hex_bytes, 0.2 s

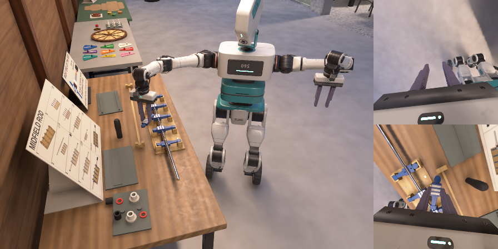R -228 856 1234, 0 100 0, -94 1 35, 31. L 696 807 1282, 0 100 0, -98 0 19, 44. Base. Camera 994, -1 59 81, 100 2 0

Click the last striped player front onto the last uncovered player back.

800800800800800800FEB800800800800800800A76AF48007FC
